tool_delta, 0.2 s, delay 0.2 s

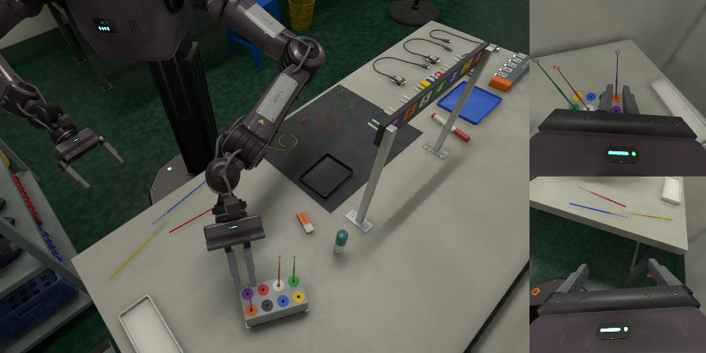R -491 718 582, 63 61 -48, -47 -19 -86, 110. L -68 631 230, 20 50 -84, -97 0 -23, 17. Camera 772, -4 79 61, 100 5 0

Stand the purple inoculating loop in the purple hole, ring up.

R500501501 L500501536499501501483
